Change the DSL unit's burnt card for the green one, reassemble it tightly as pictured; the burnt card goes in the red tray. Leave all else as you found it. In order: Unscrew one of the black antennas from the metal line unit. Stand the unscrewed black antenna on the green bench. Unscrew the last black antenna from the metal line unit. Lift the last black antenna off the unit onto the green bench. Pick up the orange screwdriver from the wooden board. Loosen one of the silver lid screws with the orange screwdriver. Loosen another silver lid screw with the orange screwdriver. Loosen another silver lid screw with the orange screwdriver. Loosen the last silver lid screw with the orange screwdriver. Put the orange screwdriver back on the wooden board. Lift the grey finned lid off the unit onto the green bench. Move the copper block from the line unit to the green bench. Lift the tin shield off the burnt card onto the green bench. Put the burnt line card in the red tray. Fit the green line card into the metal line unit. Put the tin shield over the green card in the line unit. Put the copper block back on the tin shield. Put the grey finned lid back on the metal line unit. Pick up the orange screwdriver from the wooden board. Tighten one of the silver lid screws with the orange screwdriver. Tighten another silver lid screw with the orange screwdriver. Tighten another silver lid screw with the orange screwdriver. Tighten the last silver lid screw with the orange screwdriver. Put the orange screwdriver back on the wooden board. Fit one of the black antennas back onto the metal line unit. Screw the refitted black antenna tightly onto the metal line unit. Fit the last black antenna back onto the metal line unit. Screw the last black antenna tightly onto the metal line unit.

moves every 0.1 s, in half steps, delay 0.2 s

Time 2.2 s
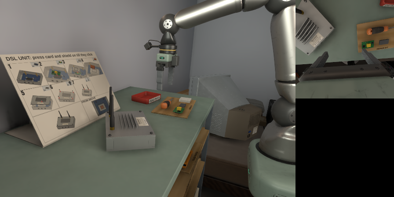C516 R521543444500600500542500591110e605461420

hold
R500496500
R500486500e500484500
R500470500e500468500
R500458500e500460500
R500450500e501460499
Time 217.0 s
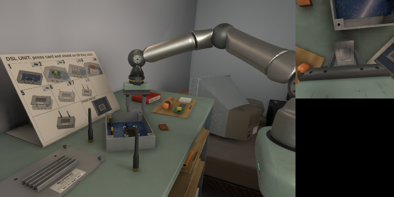C516 R491576459500600500402500479057e578491459

hold
hold
hold
hold
hold
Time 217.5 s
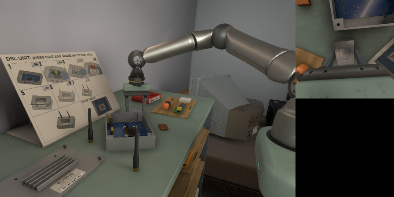C516 R491577459500600500402500479074e578491459

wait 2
R500466500
R500434492500500500460
R499434455e505460485
R496452416e498462480
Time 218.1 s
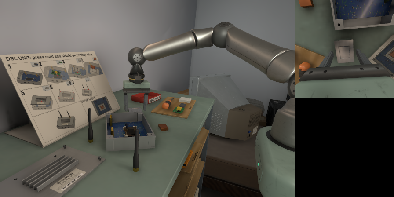C516 R491572459500600500402500479074e578490459

R495476385e485466475
R495496368e473472473
R496506365500500500500e464478470
R495504374e462482470
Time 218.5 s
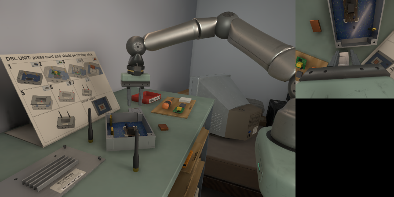C516 R490563439500600500402500479034e577481454

R496504398
R497504426
R500502459
R499500484
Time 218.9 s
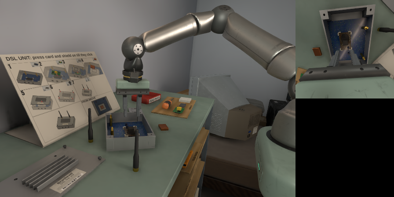C516 R490564414500600500402500479034e569477448

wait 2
R500500500
hold
R500504500
R500522500
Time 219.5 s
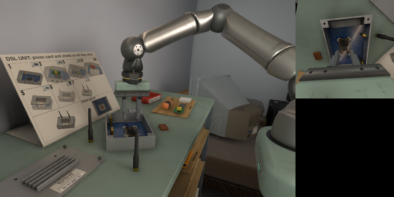C516 R490564410500600500402500479034e567476446

R500540500
R500546500
R501542499e488524508
R500528500
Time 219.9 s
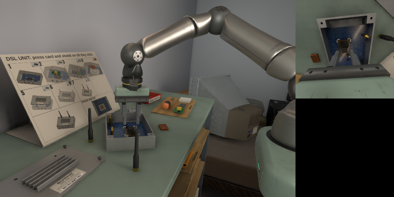C516 R490569410500600500402500479034e566478446

R499512501
R500504500
hold
hold
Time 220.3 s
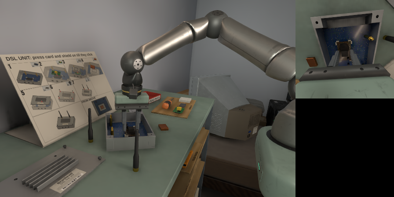C516 R490575410500600500402500479034e564481448

R500498500500500500466
hold
hold
hold
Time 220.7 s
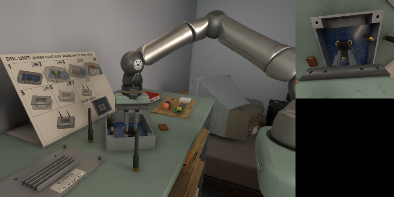C516 R490576410500600500402500479019e564481448

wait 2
R500496500
R500488500
R500460500
R500438503500504500500
R501438510500518500500
R503448521499538499500e521472494
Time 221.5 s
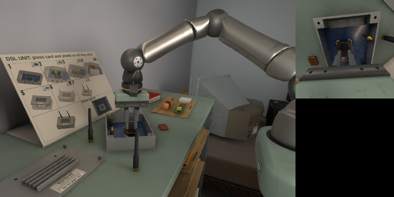C516 R490572410500600500402500479019e565479447

R506468538499564499500e524476497
R508486556500584500500e523476495
R509498563500594500500e521476494
R509502565500598500500e517478492
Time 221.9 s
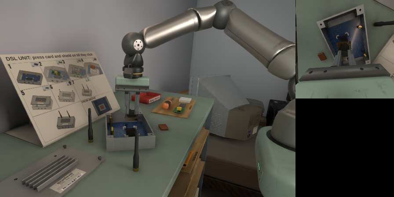C516 R490561415500600500400500508019e570472445

R507504567500598500500e513482493
R507504567500596500500e510486493
R507504567500596500500e507486493
R509506565501598499500e505488493
